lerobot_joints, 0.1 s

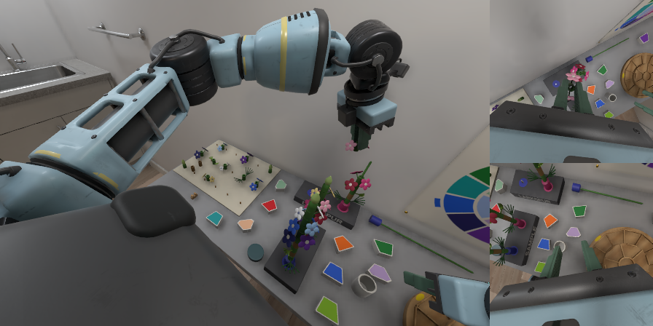R joints 128 43 -104 128 -114 62 58, 474 -99 147, 41 28 -87, 56 -83 0, 38. L joints 133 29 -94 82 -85 76 20, 629 117 262, 30 -20 -93, -56 -83 0, 13. Torso joints 398. Base. Head 44 42. Camera 177 59 522, 53 52 -67, 70 -71 0
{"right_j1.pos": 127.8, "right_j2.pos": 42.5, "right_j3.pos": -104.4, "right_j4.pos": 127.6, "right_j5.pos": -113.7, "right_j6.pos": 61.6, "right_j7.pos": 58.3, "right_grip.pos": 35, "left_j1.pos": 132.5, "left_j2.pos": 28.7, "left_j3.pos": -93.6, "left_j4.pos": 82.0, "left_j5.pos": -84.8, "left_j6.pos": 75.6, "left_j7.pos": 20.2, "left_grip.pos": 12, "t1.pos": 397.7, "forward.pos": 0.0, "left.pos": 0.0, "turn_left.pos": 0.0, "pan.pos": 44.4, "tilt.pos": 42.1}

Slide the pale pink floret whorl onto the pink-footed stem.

{"right_j1.pos": 127.8, "right_j2.pos": 42.5, "right_j3.pos": -104.4, "right_j4.pos": 127.6, "right_j5.pos": -113.7, "right_j6.pos": 61.6, "right_j7.pos": 58.3, "right_grip.pos": 35, "left_j1.pos": 131.8, "left_j2.pos": 24.4, "left_j3.pos": -93.6, "left_j4.pos": 78.8, "left_j5.pos": -85.4, "left_j6.pos": 75.2, "left_j7.pos": 21.2, "left_grip.pos": 0, "t1.pos": 397.7, "forward.pos": -0.1, "left.pos": 0.2, "turn_left.pos": 0.0, "pan.pos": 44.4, "tilt.pos": 42.1}
